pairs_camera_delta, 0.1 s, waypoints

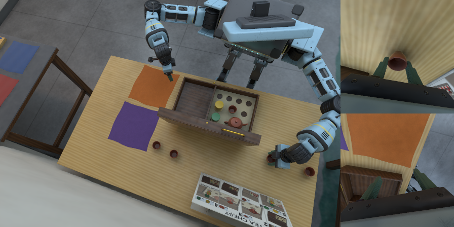R 1 -242 1260, 20 34 92, -10 -93 37, 87. L 529 239 1123, -15 31 94, -17 93 -33, 47. Base. Camera 1222, -11 -35 -93

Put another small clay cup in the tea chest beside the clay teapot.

R: position x=+1 y=+0 z=+0 | L: position x=-1 y=-2 z=-6 rotation rx=+0.1 ry=-0.9 rz=-0.3 grip=-3 | base forward=+0 left=+0 turn_left=+0.0
